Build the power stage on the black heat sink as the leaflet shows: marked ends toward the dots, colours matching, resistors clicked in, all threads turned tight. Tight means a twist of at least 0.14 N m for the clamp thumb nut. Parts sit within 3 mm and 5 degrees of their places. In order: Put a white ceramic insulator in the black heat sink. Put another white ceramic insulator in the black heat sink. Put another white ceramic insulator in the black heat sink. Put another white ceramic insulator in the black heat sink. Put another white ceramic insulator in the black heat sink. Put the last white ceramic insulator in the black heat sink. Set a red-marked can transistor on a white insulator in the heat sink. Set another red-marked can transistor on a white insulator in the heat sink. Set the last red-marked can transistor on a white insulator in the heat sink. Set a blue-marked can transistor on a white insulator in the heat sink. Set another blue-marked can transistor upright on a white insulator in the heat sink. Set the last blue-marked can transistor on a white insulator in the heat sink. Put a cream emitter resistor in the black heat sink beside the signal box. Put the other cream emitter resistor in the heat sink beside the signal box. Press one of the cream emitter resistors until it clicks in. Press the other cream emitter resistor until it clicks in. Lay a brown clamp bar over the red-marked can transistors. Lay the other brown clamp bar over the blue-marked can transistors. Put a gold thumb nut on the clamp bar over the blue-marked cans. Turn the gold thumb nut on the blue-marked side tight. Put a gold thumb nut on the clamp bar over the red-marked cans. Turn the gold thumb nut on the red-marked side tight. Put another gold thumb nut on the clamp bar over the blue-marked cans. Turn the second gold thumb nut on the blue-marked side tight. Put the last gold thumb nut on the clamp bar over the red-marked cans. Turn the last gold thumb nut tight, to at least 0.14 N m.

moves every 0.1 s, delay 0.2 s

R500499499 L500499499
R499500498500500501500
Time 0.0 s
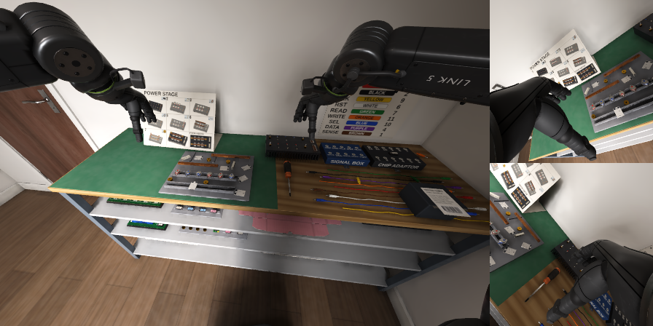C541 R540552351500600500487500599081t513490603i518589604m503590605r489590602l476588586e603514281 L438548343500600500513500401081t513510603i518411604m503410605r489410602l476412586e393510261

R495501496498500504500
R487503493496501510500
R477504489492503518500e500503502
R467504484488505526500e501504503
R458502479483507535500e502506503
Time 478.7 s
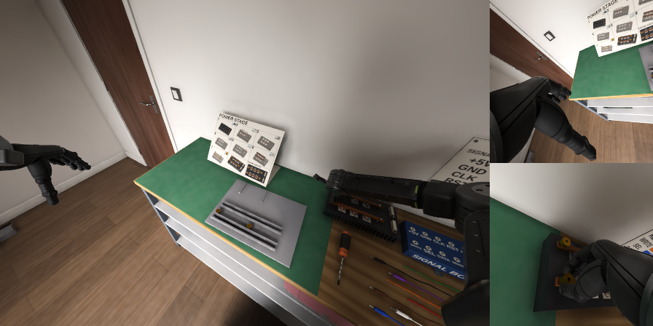C541 R597643359499600499593501538013t512525604i520549605m505551605r492533549l482534544e605561294 L406563311500600500513500401081t513510603i518411604m503410605r489410602l476412586e370544227

R500498499499565499500e437487543
R499497501500551498500m500494498r500501499l500500499e446493531
R499496501501530499500
hold
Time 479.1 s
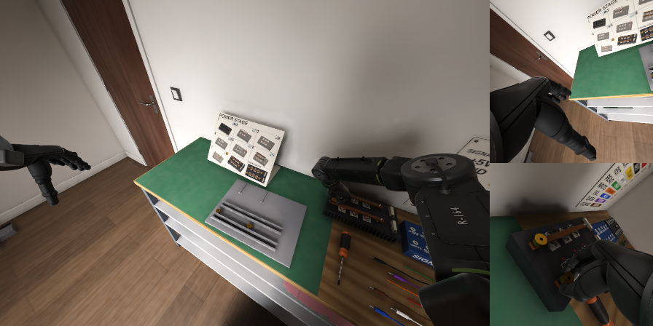C541 R597644358499600498594500465013t512525604i521550605m505551604r491534548l482535543e588557308 L406563311500600500513500401081t513510603i518411604m503410605r489410602l476412586e371544227

Rt504510497i497492497m500493497r500501499
hold
hold
R499498500500499499500t502507498i499494498m500495498
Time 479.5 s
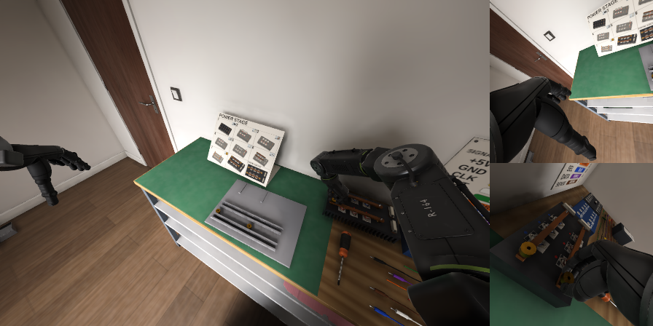C541 R596644359499600499586500449013t511526604i520550605m505552605r491535547l482535543e584556310 L406563311500600500513500401081t513510603i518411604m503410605r489410602l476412586e370544227

R499498500500496500500t500502500i500499500m500499500
R499498500500488500500t500499500i500501500m500501500
R500498499500476500500t500498500i500501500m500501500
R501499499500459500500t500498500i500501500m500501500e527488486
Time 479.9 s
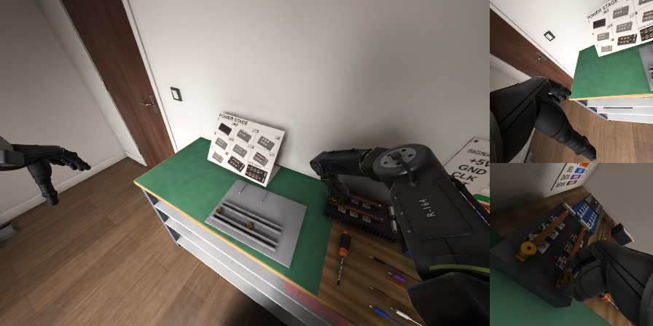C541 R596643359500600499587500451014t511525604i521551606m505553606r491536547l481535542e585556309 L406563311500600500513500401081t513510603i518411604m503410605r489410602l476412586e370544227

R501500498500445500500t500497500i500502499m500501499e543494475
R500500498500435501500t500496500i500504500m500503500e553503464 Le500499501
R499499498501431501500i500503500m500503500e557512454 Le500499500
R499499498501430501500t500499500i500504500m500502500r500500502l500500501e555519448
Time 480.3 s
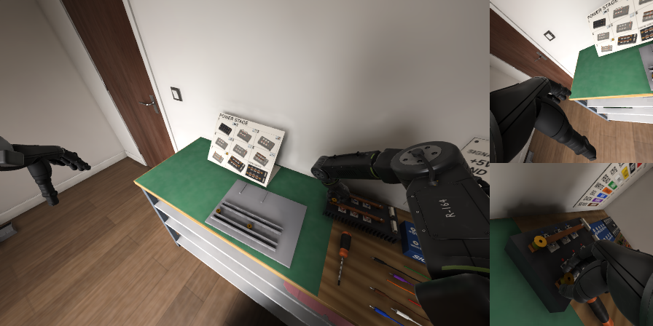C541 R597644358500600498600499497019t512523604i520553605m505555605r491536547l481535542e597553302 L406564311500600499513499401081t513510603i518411604m503410605r489410602l476412586e371544226

R500498499501429500500t501500500r500499503l501498504
R501498499501429500500r500498506l500499503e540510449
R501498499501430500500l501499505
R501498498501436500500l500499503
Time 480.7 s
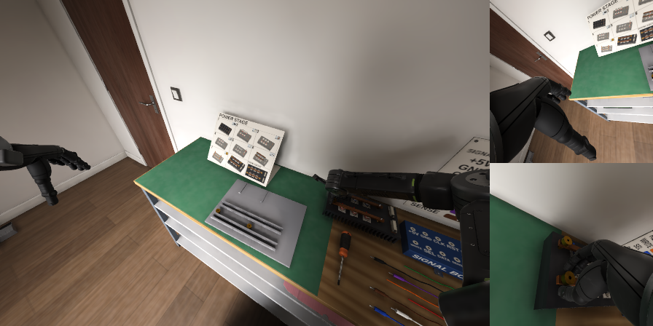C541 R596643359500600498570501571025t512521604i520558605m505557605r492535549l482534545e613557286 L406563311500600500513500401081t513510603i518411604m503410605r489410602l476412586e370544227

R501498497502443501500r500500502l501499503
R501498498502452501500r500500502
R502499500502468501500
R502498501r500500502l500500501
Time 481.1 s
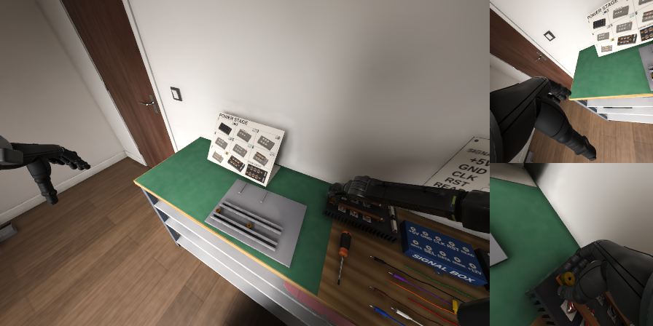C541 R596643358501600498505502600025t512521604i520558605m505557605r492534553l482533549e618557277 L406563311500600500513500401081t513510603i518411604m503410605r489410602l476412586e370543227

Rr500500501
hold
hold
Ri499499500m501499500
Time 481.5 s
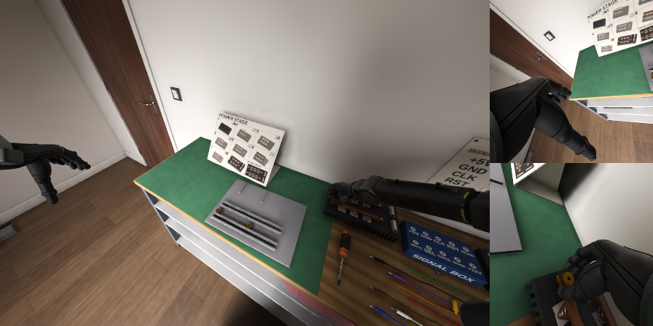C541 R596643359501600500484500599025t512521604i520558605m505557605r492534555l482533550e619556277 L406563311500600500513499401081t513510603i518411604m503410605r489410602l476412586e370543227

Rt500504500i499495500m501495500
hold
Rt500504500i500495500m500495500
Rt500504500i500495500m500494500
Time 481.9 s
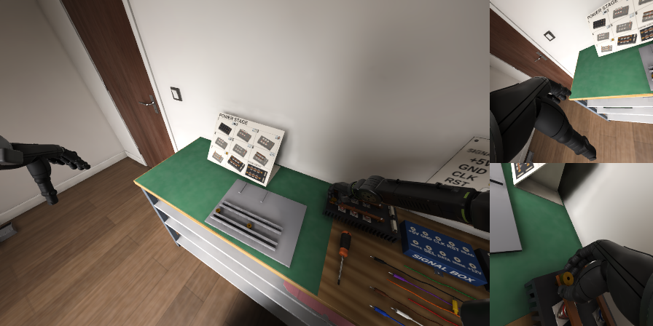C541 R596643359501600500484500599019t512523604i520555605m506554606r492534555l482533550e619556277 L406563311500600500513500401081t513510603i518411604m503410605r489410602l476412586e370543227

Rt500499500i500495500m500499500
Rt500502500i500499500m500498499
Rt501508498i499497499m499496498r500500499l500500499
Rt502512497i499496498m499494497r500500497l501500498
R500500498500510500500t501509497
R500500498500526500500t501509498i499494499m500494498l501500498
R500499499500542500500i499494498r500500498l501500498
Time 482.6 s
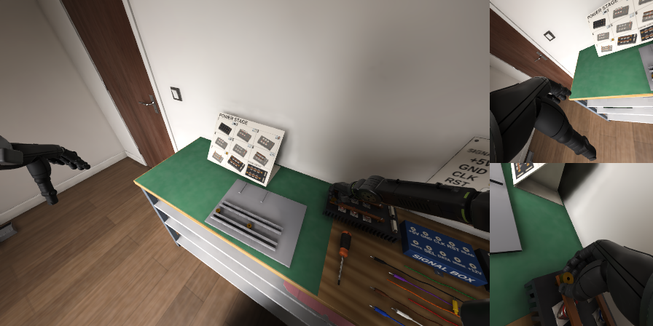C541 R596643359501600500485500599014t513525604i520552605m505552605r492534554l482533549e619556277 L406563311500600500513500401081t513510603i518411604m503410605r489410602l476412586e370543227

R500499500501554499500t501510498i499493498m500493498r500500498
R500499500501560499500t502511497i499492497m500492497r500500498l500500498
R500499500502564499500t502512496m500491496r500500498l500500498
R500499500501565499500t502513496m500492497r500500498e473506536
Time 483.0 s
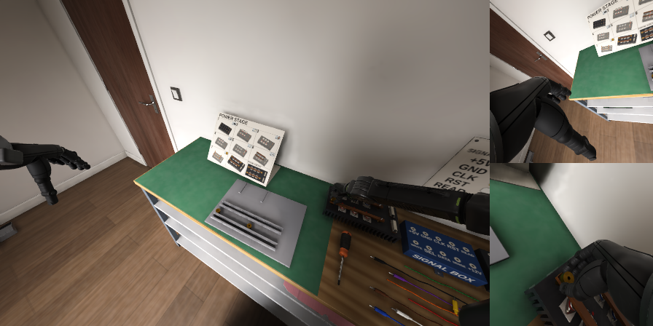C541 R596643359500600499532501595013t512526604i520552605m505552606r492533551l483533546e617559280 L406563311500600500513500401081t513510603i518411604m503410605r489410602l476412586e370543227

R500499500501565499500r500500498l500501498
R499499499500565499500r500501498e460499545
R499500499500565499500e455493545
R499499499499565499500e447486547
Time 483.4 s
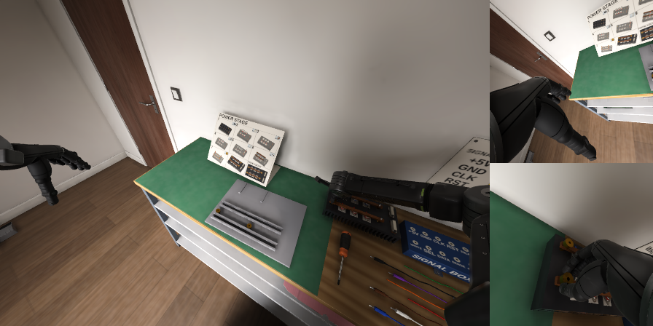C541 R597644359500600499588500548013t512525604i520550605m505551605r492533549l482533544e608562292 L406563311500600500513500401081t513510603i518411604m503410605r489410602l476412586e370544227

R500499499499565499500e439485547
R499498500500561499500e439488539
R499497501501543499500
hold
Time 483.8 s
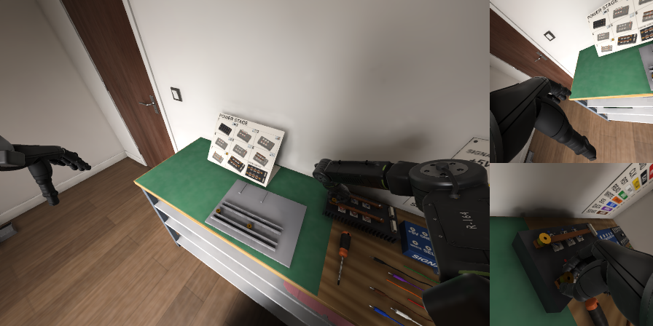C541 R597644358499600498597500475013t513525604i520551605m505550605r492534548l482534543e590557307 L406564311500600500513500401081t513510603i518411604m503410605r489410602l476412586e371544227

hold
R500498500
hold
Rt503508498i499495499m500495498r500501499l500501500
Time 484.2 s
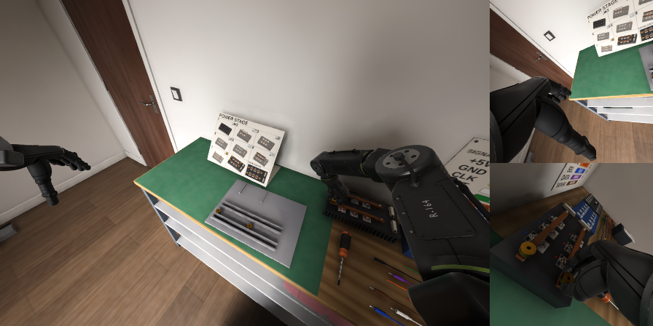C541 R596644359500600499586500449013t512526604i520551605m505551606r492534548l482534543e585557309 L406563311500600500513500401081t513510603i518411604m503410605r489410602l476412586e370544227

Rt501504499i499498499m500497499
R500498500500498500500t500499500i500499500m500499500r500499500l500499500
R500498500500491500500i500501500m500501500r500499501l500499500e499494502
R500498500500482500500t500498500i500501500
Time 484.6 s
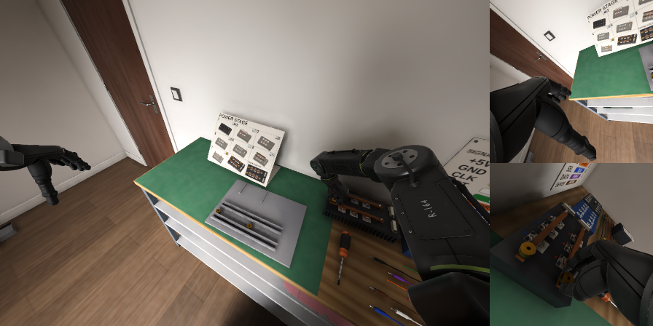C541 R597644359500600499586500449014t512526604i520552605m505552606r492535547l482534543e585557309 L406563311500600500513500401081t513510603i518411604m503410605r489410602l476412586e371544227

R500499499500466500500t500498500i500502500m500502499e519487491
R500500498500450500500t500497500i500503500m500502499e537491479
R500500498500438501500t501497500i500504500m500505499r500500503l500500501e550500468 Le500498500
R499500498500432501500l500499504e556509458 Le500498500
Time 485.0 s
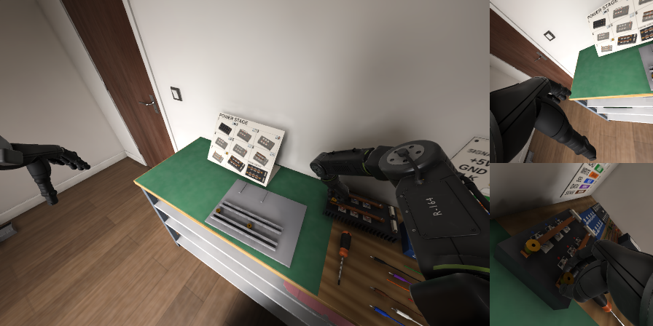C541 R597643359500600499596499473018t511523604i521554606m505555606r492534548l482533543e590553306 L406563311500600500513499401081t513510603i518411604m503410605r489410602l476412586e371543227

R499499499501430501500i499502500m500502500r500499503e556516450
R500498499501430500500r499501503e551517447
R501498499501430500500r500500503
R501498498501429500500r500501503l501500501
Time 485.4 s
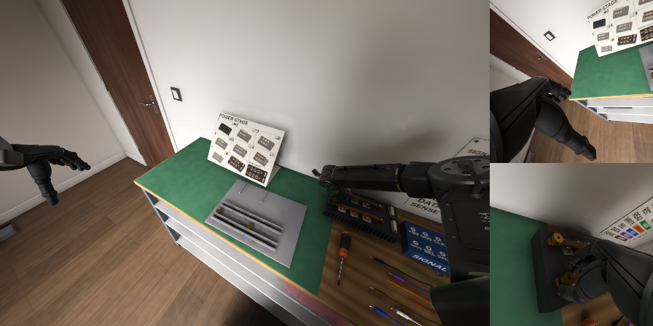C541 R596644359500600498588501548025t512521604i520557606m505559606r492533552l482532547e608557292 L406563311500600500513500401081t513510603i518411604m503410605r489410602l476412586e370544227

R501499498501433500500r500500502l501500501
R501499497501440501500l501500501
R501500497501447501500r500500501l500500501
R501498499502461501500l500500501
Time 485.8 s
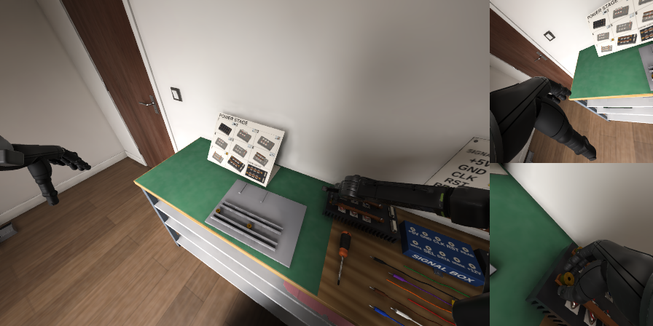C541 R596643359501600498526501596025t512521604i520557606m505558606r492534555l482532548e617557279 L406563311500600500513500401081t513510603i518411604m503410605r489410602l476412586e370543227

hold
R501498501l500500501
hold
R500499499500499500500
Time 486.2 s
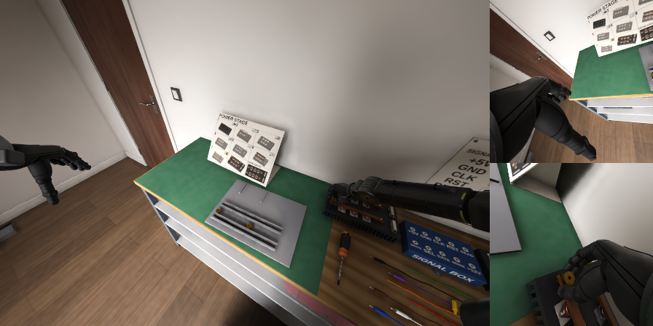C541 R596643358501600500485500599025t512521604i520557606m505558606r492534555l482532549e618555278 L406563311500600500513500401081t513510603i518411604m503410605r489410602l476412586e370543227

hold
hold
hold
Rt500504500i500495500m500495500
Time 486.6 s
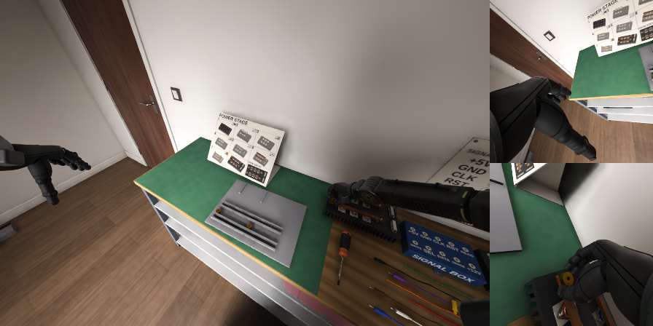C541 R596643359501600500484500599025t512521604i520557606m505558606r492534555l482532550e618555278 L406563311500600500513500401081t513510603i518411604m503410605r489410602l476412586e370543227

Rt500505500i500494500m500494500
Ri500494500m500494500
Rt500504500i500494499m500494499
Rt501500500i500498499m500498499
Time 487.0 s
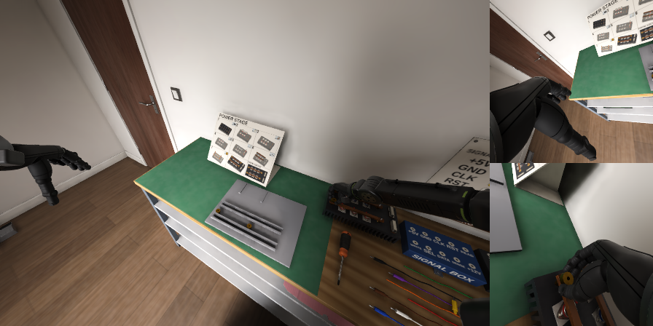C541 R596643359501600500484500599016t512524605i520552606m505552606r492534555l482532550e618555278 L406563311500600500513500401081t513510603i518411604m503410605r489410602l476412586e370543227

R500500499t501505499i499496499m500497499r500500499l500501500
Rt501511497i499494498m500495498r500500497l500501498
Rt501514495i499492497m500494497l501500498
R500500498500505500500t501514496i499493498l501500498
R500500498499520500500i499492498m499493497r500500498l501500498e501512495
R500499499500536500500r500500498
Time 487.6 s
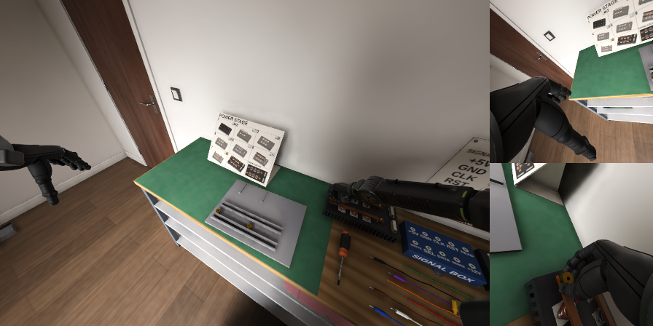C541 R596643359501600500485500599014t512525604i520551605m506551605r492534553l483533548e618555278 L406563311500600500513500401081t513510603i518411604m503410605r489410602l476412586e370543227

R501499500501550500500t503513496r500500498l500500498
R501499500502558499500
R501499500502563499500i498492497r500500498l500500498e481508529
R500499500501565499500
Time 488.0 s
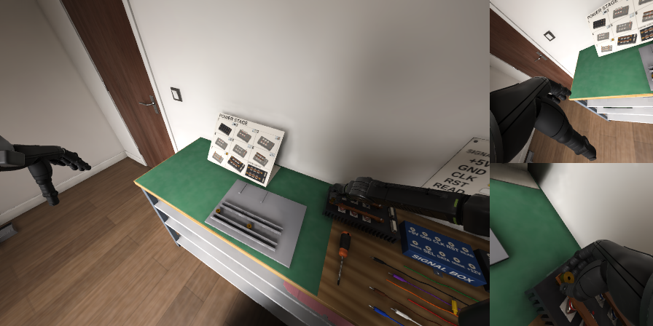C540 R596644359500600499533501594013t512526604i521551606m505551605r492534551l482533546e617560279 L406564311500600500513500401081t513510603i518411604m503410605r489410602l476412586e370544227

R500499500501565499500e469505540
R500499500500565499500r500501498l500501499e463502543
R500499499500565499500e458495544
R500499499499565499500e450491547
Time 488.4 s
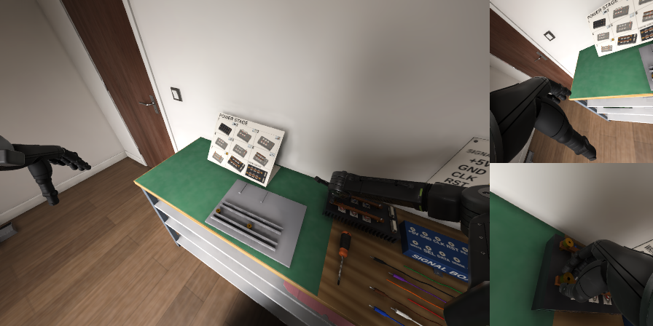C541 R597644359500600499589500546013t512525604i521550605m505551605r492534549l482533544e609562291 L406564311500600500513500401081t513510603i518411604m503410605r489410602l476412586e371543227

R500499499499565499500e443486546
R500499499499565499500t503514496m500495498r499501499l500501499e437487542
R500497501501551499500e447492532
R499496502501530499500
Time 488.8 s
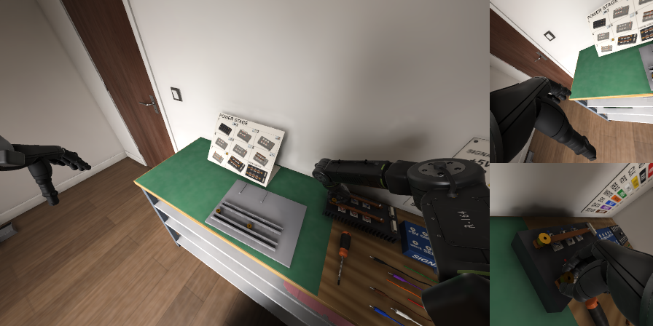C541 R597644358499600498596500473013t513525604i521551605m505550605r492535548l482534543e592558305 L406564311500600500513500401081t513510603i518411604m503410605r489410602l476412586e371543227

hold
hold
hold
hold
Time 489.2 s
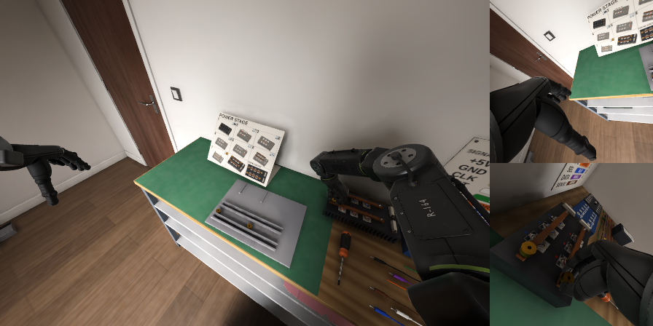C541 R596644359500600499586499449013t512526604i521551605m504552605r491536547l482535543e584557310 L406563311500600500513500401081t513510603i518411604m503410605r489410602l476412586e370544226

R500498500501499500500t502508498i498494498m500495498
R500498500501496500500t500502500i500499500m500499500
R500498500500488500500t500499500i500501500m500501500
R500498499500476500500t500499500i500501500m500501500
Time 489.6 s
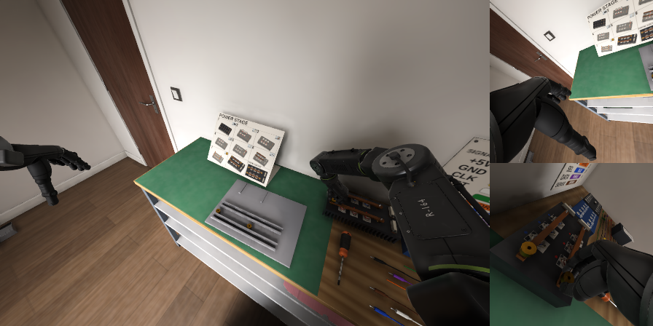C541 R596644359500600499586499450014t512526604i521552606m504552606r491536547l482535543e584556310 L406563311500600500513500401081t513510603i518411604m503410605r489410602l476412586e371543226

R501499499500459500500t500498500i500502500m500502500e527488486
R501500498500445501500t500497500i500502500m500502500e544494475
R500500498500435501500t500496500i500504500m500504500e554504463 Le500499501
R499500498500431501500t500496499m500503499e557513454
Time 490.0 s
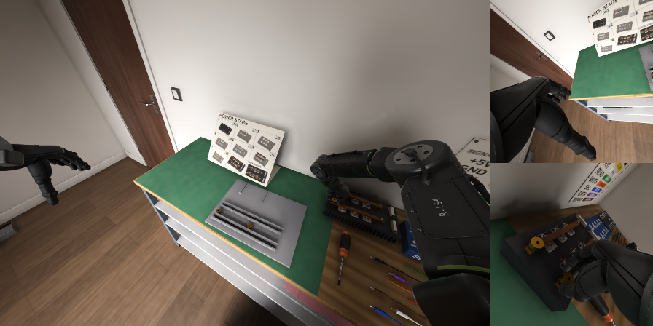C541 R597643359501600498599499488019t512524604i521554606m504555606r491536547l482535543e592553305 L406563311500600499513499401081t513510603i518411604m503410605r489410602l476412586e371543226

R499499499501429501500t500498500i500503500r500500501l500500501e555519448
R500498499501429500500r500498503l501498502
R501497499502429500500i499501500m501501500r500499505l500498504
R501498498501430500500r500499503l500499503e530503457
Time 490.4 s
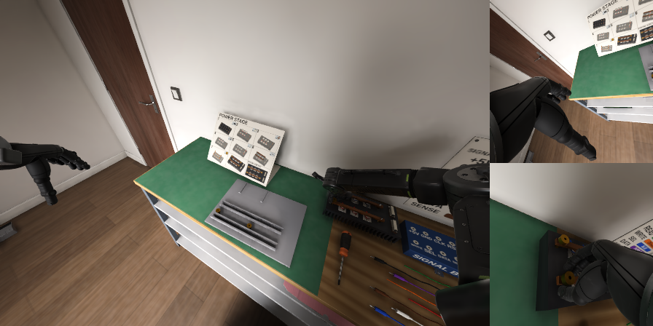C541 R596643359500600498577501564025t512520604i521558606m504558605r491535548l482534544e610556290 L406562311500600500513500401081t513510603i518411604m503410605r489410602l476412586e370543227

R501499497501436500500t501500500m501500500r500500502l500500502
R502499497501443501500r500500502l500500501
R502499498501452501500l500500501
R502498501502468501500r500500502l500500501
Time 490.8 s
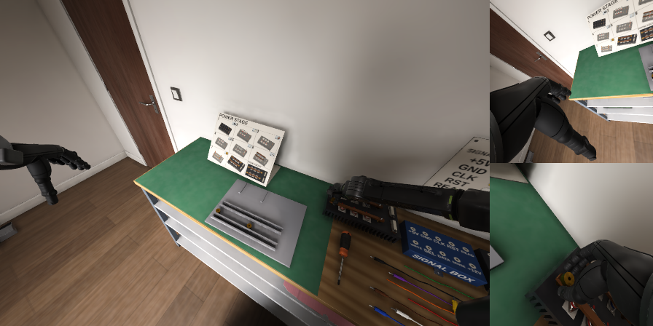C540 R596643358501600498512502599025t512520604i520558606m505558605r492534552l482533547e618557278 L406563311500600500513500401081t513510603i518411604m503410605r489410602l476412586e370543227

Rr500500502l501500501
Rl501500501
R500499499r500500502l501500501
Rl500500501
